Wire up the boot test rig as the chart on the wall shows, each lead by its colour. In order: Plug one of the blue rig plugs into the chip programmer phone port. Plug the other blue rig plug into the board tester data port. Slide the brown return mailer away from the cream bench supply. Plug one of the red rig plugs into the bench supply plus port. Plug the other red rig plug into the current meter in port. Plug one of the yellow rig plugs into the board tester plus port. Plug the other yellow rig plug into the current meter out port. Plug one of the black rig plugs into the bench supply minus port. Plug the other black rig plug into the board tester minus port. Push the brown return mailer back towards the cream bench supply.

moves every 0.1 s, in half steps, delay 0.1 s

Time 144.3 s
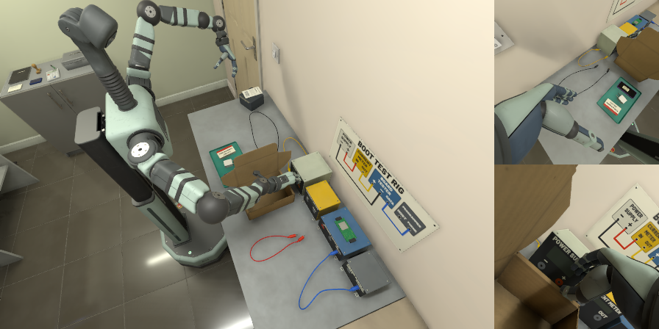C553 R529732391529592527586463534032t513517604i518562605m504561605r490562602e465651325 L461665514458567440418443494081t513510603i518411604m503411605r489410602e395595516

hold
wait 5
R496498502
hold
hold
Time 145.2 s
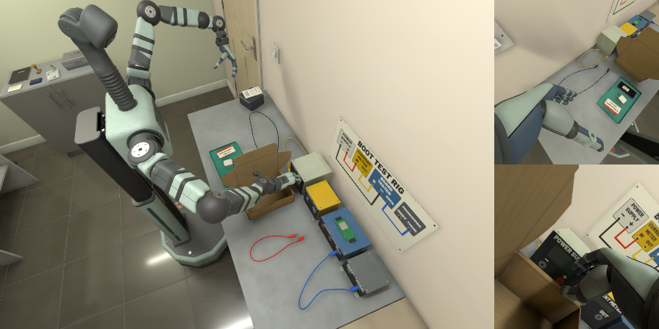C553 R529732391529592527586463534032t513517604i518562605m504561605r490562602e465651325 L461665514458567439418443494081t513510603i518411604m503411605r489410602e395595516

R498498500
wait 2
R498506500500498500500
R496514502
R492526502
R492532502
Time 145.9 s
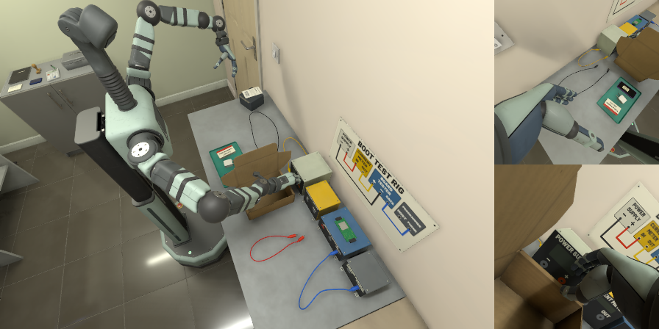C553 R529734392529592527586463535032t513517604i518562605m504561605r490562602e466653327 L461665514458567439418443494081t513510603i518411604m503411605r489410602e395595516

R492532502
R494526502
R496522500500498498500
R498520500
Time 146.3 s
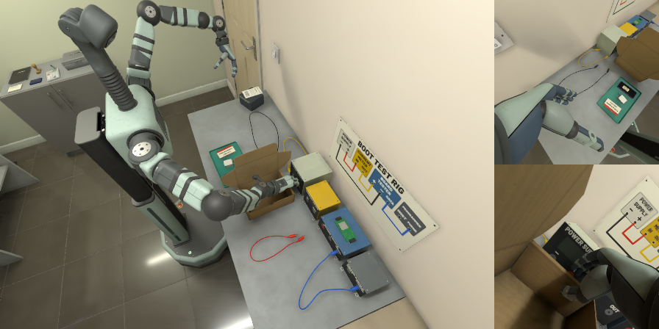C553 R528741392529592527586463535032t513517604i518562605m504561605r490562602e467656329 L461665514458567439418443494081t513510603i518411604m503411605r489410602e395595516

R498514500
R498508500
hold
R498500500
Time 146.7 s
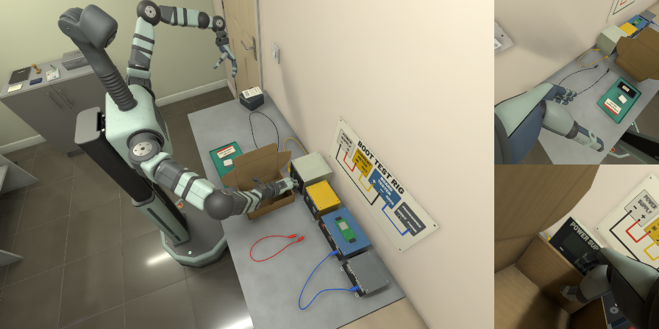C553 R528744392529592527585462536032t513517604i518562605m504561605r490562602e468658331 L461665514458567439418443494081t513510603i518411604m503411605r489410602e395595516

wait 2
Rt500501500i500498500m500498500r500498500
Rt500505500i500495500m500495500r500495500
Ri500495500r500495500
Ri500495500m500495500r500494500
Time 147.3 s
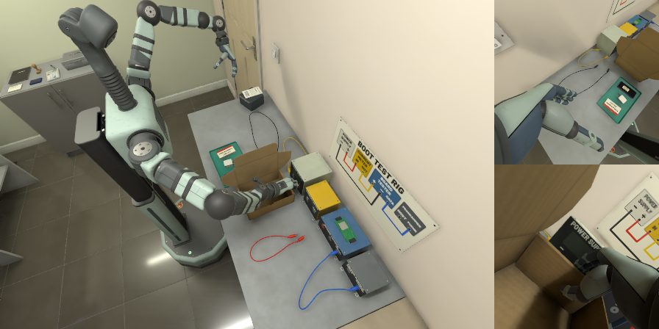C553 R528744392529592527585462536025t513520604i518558605m504557605r490558602e468658331 L461665514458567439418443494081t513510603i518411604m503411605r489410602e395595516

Rt500504500i500495500m500495500r500494500
Rt500504500i500495500m500495500r500494500
Rt500504500i500495500m500495500r500494500
Rt500504500i500495500m500495500r500494500
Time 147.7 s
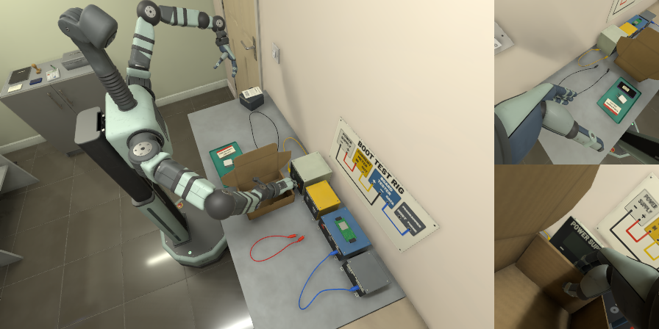C553 R528744392529592527585462536015t513524604i518552605m504552605r490551602e468658331 L461665514458567439418443494081t513510603i518411604m503411605r489410602e395595516

Rt500504500i500494500m500495500r500494500
Rt500505500i500494500m500495500r500494500
Rt500501500i500494500m500495500r500494499
Ri500499500m500495500r500500499
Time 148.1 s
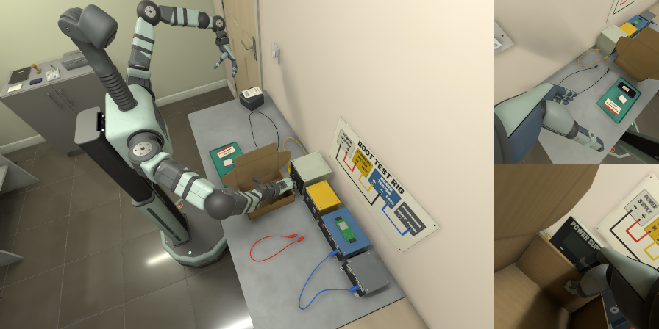C553 R528744392529592527585462536008t513525605i518547606m504546606r489545603e468658331 L461665514458567439418443494081t513510603i518411604m503411605r489410602e395595516

Rt500506498i500496498m500500499r500498499
Rt501512497i500495498m500500499
Rt501516495i499493497m500499498
Rt501514496i499493497m500497498
Ri499492497r501497499
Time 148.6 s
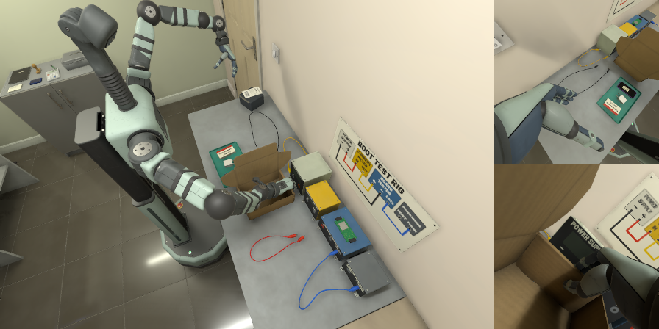C553 R528744392529592527586462536006t513527604i517546606m504546605r490545603e468658331 L461665514458567439418443494081t513510603i518411604m503411605r489410602e395595516

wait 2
R494498500
R490498498500498500500
R482498496500496500500
R476498496500496500500
R466498493500494500500
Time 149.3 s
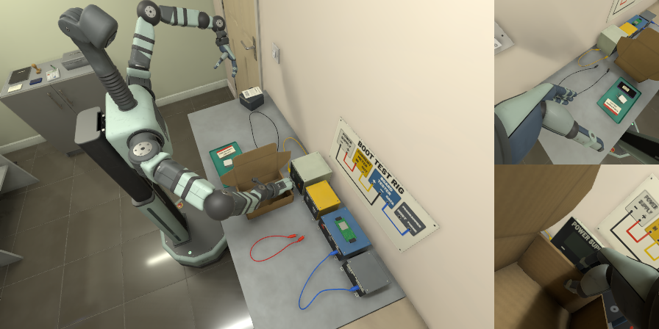C553 R526744391528592527585463537006t513527604i517546606m504546605r490545603e467657329 L461665514458567439418443494081t513510603i518411604m503411605r489410602e395595516

R460498491500490500500e482502476
R456498491500488500500e482502476
R454498491500488500500
R454498491500488498500
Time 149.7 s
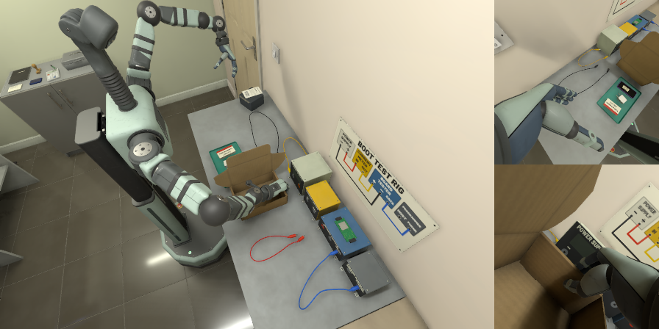C553 R518744390526592529582463543006t514527604i517547606m504546605r490544602e463657324 L461665514458567439418443494081t513510603i518411604m503411605r489410602e395596516

R454500489500488498500
R454500491500488500500
R454500491500488500500
R456498491500488500500t499512496m500498500
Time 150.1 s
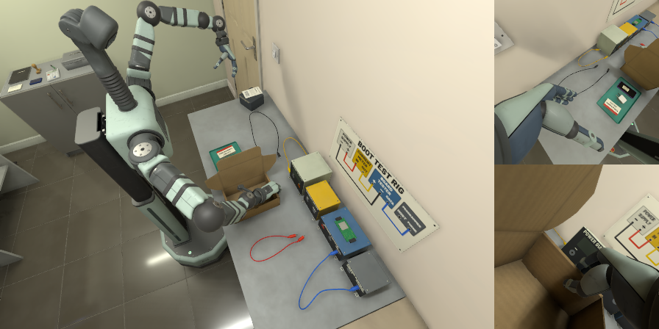C553 R509744388524592531578463550006t514528605i517547606m504545605r490543602e459657320 L461665514458567439418443494081t513510603i518411604m503411605r489410602e395596516

R458498491500488500500
R464498493500490500500
R470500494500494498500
R478500496500496498500
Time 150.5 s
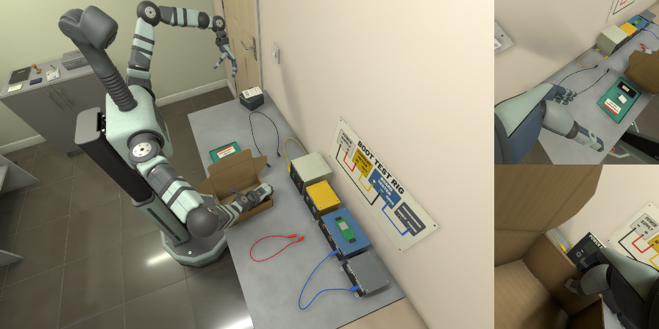C553 R501744387521592533575463555006t514528604i517547606m504545605r490543602e456656316 L461665514458567440418443494081t513510603i518411604m503411605r489410602e395596516

R486500496500496500500
Rt498512496i500491496
R496498500
hold
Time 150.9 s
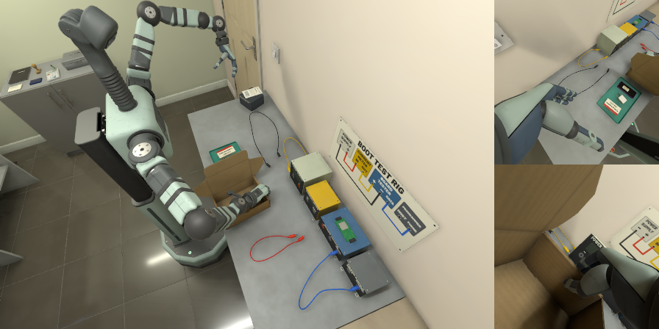C553 R498744386521592533573463557005t514528604i517547606m504545605r490543602e455656316 L461665514458567439418443494081t513510603i518411604m503411605r489410602e395596516

hold
Rt498509497i499493498m500499499
Rt499503499i500498499
Rt500499500i500501500m500501500r500501500
hold
Rt500499500i500501500m500501500r500502500
Rt500499500m500501500
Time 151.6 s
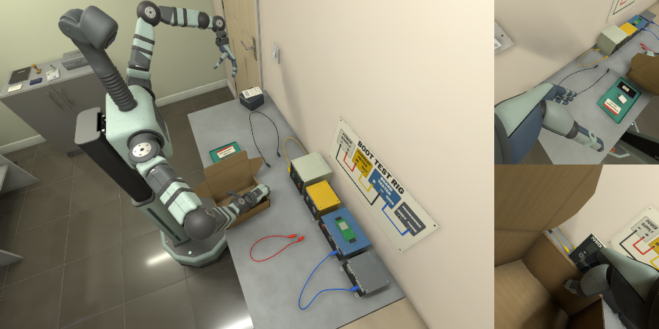C553 R498744386521592533573463557009t514526605i518549606m504547605r490545602e455656316 L461665514458567440418443494081t513510603i518411604m503411605r489410602e395596516

Rt500497500i500503500m500503500r500503500
Rt499493500i500507500m500509500r500509500
Rt499491500i500510500m500512500r500513500
Rt499493500i500509500m500511500
Rt499497500r500509500
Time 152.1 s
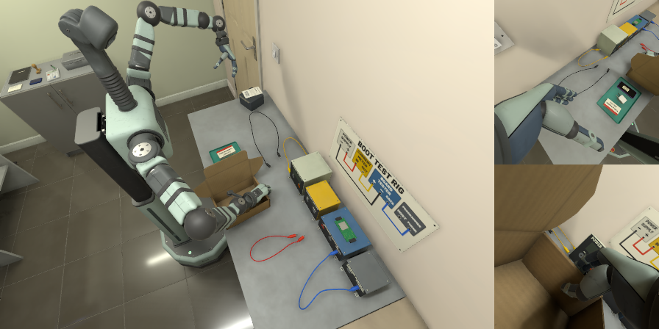C553 R498744386521592533573463557027t513518605i518558606m504558605r490556602e455656316 L461665514458567440418443494081t513510603i518411604m503411605r489410602e395596516

Rt499500500
hold
Rt500501500
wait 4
R498496500
R498486500
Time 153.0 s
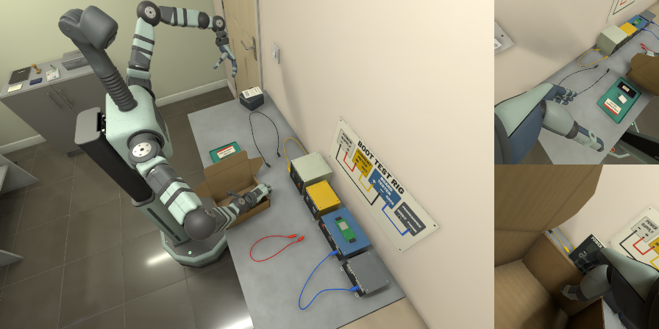C553 R498744386521592533573463557030t513518605i518561606m504561605r490561602e455656316 L461665514458567439418443494081t513510603i518411604m503411605r489410602e395596516

R498474498
R498458498
R498448498
R498450498
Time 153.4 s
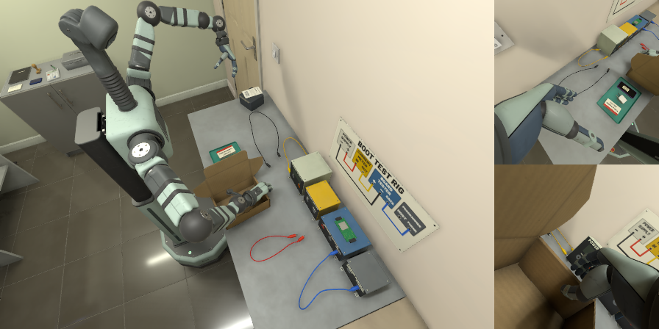C553 R498737386521592534573463557030t513518605i518561606m504561605r490561602e449653311 L461665514458567439418443494081t513510603i518411604m503411605r489410602e395596516

R496464498
R498480500
hold
hold
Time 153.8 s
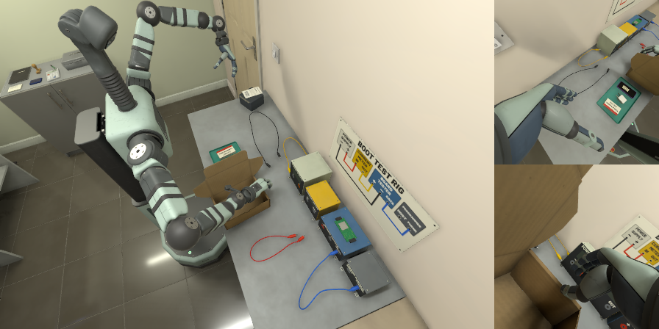C553 R498731386521592534573463557030t513518605i518561606m504561605r490561602e445652308 L461664514458567439418443494081t513510603i518411604m503411605r489410602e395596516

hold
hold
R496498500502500498500t500497501i500504501m500497498r500499500
Rt500488501i498513501m500486489r500490496
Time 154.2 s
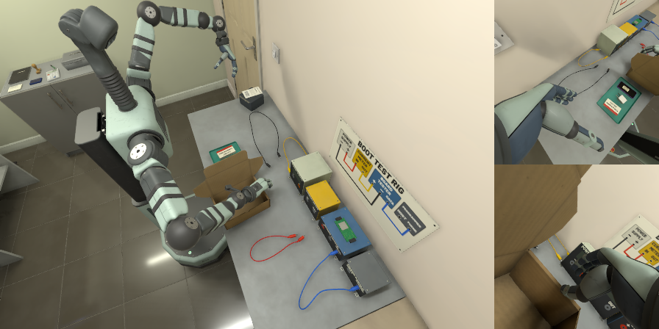C553 R498731386521592534573463557030t513518605i518561606m504560605r490561602e445652308 L461665514458567439418443494081t513510603i518411604m503411605r489410602e395596516

R498500500500500500500t500479500i496522499m501478474r501475480
Rt500476498i495523497m502480467r502473463
Rt500482497m501489472r501484463
Rt500490498r501495476
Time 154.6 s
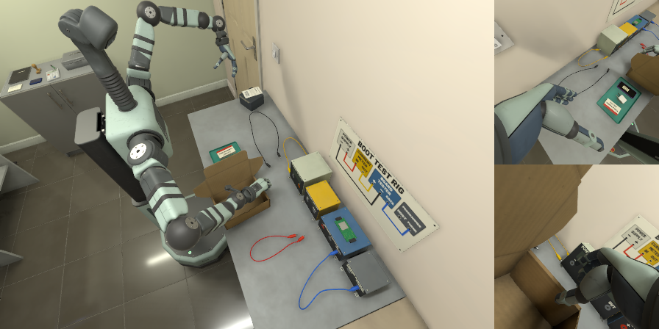C553 R498731386521592534573462557052t513496605i514585605m505537575r491534575e445652308 L461665514458567440418443494081t513510603i518411604m503411605r489410602e395596516

Rm500499493r500501489
Ri500501500m500500496r500501494
Rt500502501i500499501m500501497
R502494498500502500500t500508501i500491501
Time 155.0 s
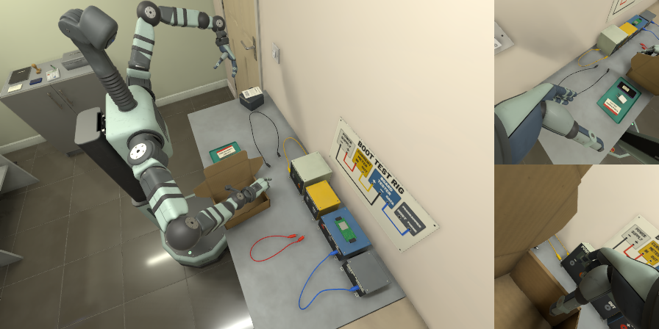C553 R498731386521592534573462557060t512490603i513589604m505536564r491534556e445652308 L461665514458567440418443494081t513510603i518411604m503411605r489410602e395596516

R508490496500506502500t500512501i500489501
R518480492502514504500t500511501i500489501
R528472488502520506500i500491500
R538462485504528508500t500504499i500490500
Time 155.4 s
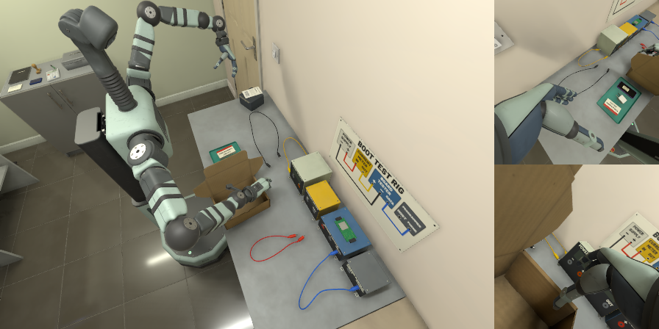C553 R501729385521592533578463551042t512502606i513577605m505537563r491534555e444652307 L461665514458567440418443494081t513510603i518411604m503411605r489410602e395596516

R546456483504534510500t500503498i500489500
R550454481504536510500t500506499i500489500
R550456479504538510500t500509500i500489500
R544462477504538508500t500511500i500495500
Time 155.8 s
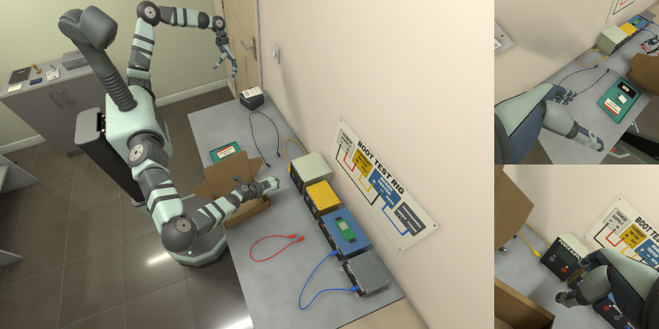C553 R511721381522593531590468531030t512507604i513564605m505537563r491534555e443650307 L461665514458567440418443494081t513510603i518411604m503411605r489410602e395596516

R536470475506538508500t500511500i500495500
R524482472508536508500t500500499i500498500
R519490468510536506500t500502500i500492499m500500499r500500499
R515496466510538506500i500499500m501500500r501500500
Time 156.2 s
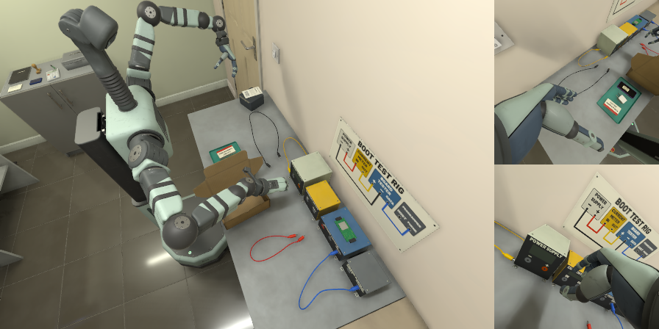C553 R519716375525593529596473504019t513516604i513558605m505537563r491534555e444648307 L461665514458567439418443494081t513510603i518411604m503411605r489410602e395596516

R511498466510538506500t500504500
R511498466508538506500t500505500r500500501
R511498466508536506500t500504499i500497499r499500500
R513498466510536504500t500501500i499500500m499500500
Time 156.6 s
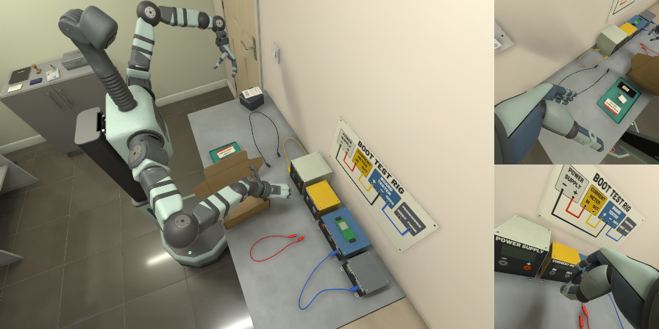C553 R522715368528592528595478476015t513519604i513557605m506536562r492534556e446646309 L461664514458567440418443494081t513510603i518411604m503411605r489410602e395596516

R513498466510538504500t500501500i500498500e520492514
R511498466510538506500t501505499i501495499m500500499r500500499
R511500466510538506500t500501500i501500500m500501500r501500500
R511502466510538506500i500503500m500501500
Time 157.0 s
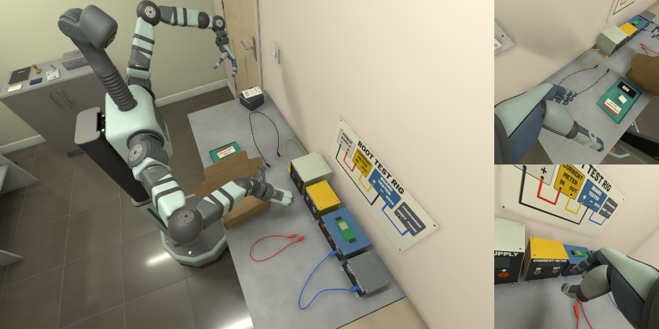C553 R525715361532591526585484450010t513522604i513554605m505536562r491534555e450644311 L461664514458567440418443494081t513510603i518411604m503411605r489410602e395595516

R507506466512538506500m500500501
R499518464512536504500
R491530460510536500500
R483546456510538500500
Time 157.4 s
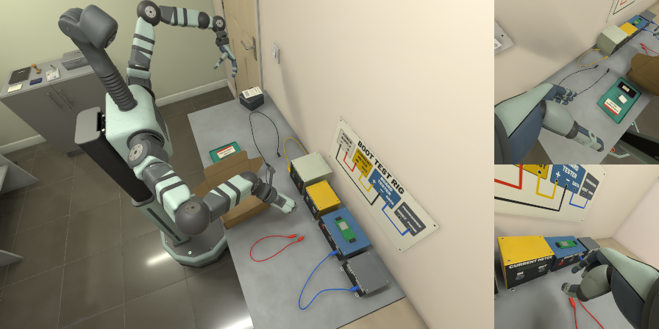C553 R526718353536590524569492428013t513521604i513558605m505537563r492534555e454643315 L461665514458567439418443494081t513510603i518411604m503411605r489410602e395595516

R479556456510538498500
R475564454512538498500
R473566456512538498500
R475564460510534498500
